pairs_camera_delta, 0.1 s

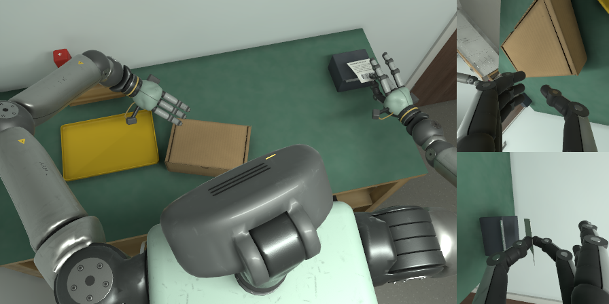R 438 -221 1213, -44 -73 52, -6 -55 -83, 0, tips 0 -8 144, 23 81 144, 0 4 146, -23 78 145. L -145 -113 1164, 70 40 59, -50 -32 81, 26, tips 0 22 145, 23 -21 146, 0 -21 146, -23 -21 146. Base. Camera 2004, 0 -41 -91

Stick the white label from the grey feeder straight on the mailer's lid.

R: position x=-49 y=+10 z=-8 rotation rx=+0.0 ry=+0.8 rz=+1.7 thumb thumb_x=+0 thumb_y=+8 thumb_z=-4 index index_x=+0 index_y=+0 index_z=+0 middle middle_x=+0 middle_y=-16 middle_z=-8 ring ring_x=+0 ring_y=+0 ring_z=+0 | L: position x=+2 y=+1 z=+3 rotation rx=-7.6 ry=-2.7 rz=-4.3 grip=+1 thumb thumb_x=+0 thumb_y=+0 thumb_z=+0 index index_x=+0 index_y=+0 index_z=+0 middle middle_x=+0 middle_y=+0 middle_z=+0 ring ring_x=+0 ring_y=+0 ring_z=+0 | base forward=+0 left=+0 turn_left=+0.0
